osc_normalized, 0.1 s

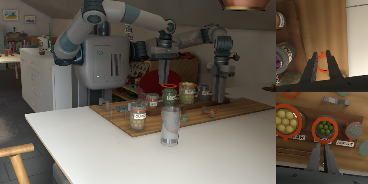R 497 115 880, -1 0 -100, 1 -100 0, 11. L 665 316 814, 0 0 -100, 100 3 0, 24. Base. Camera 1633 -708 1171, -83 50 -24, 51 86 3

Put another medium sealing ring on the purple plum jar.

[0.006, 0.002, 0.000, 0.000, 0.000, 0.000, 1.00, 0.000, 0.000, 0.000, 0.000, 0.000, 0.000, 0.62, 0.000, 0.000, 0.000]
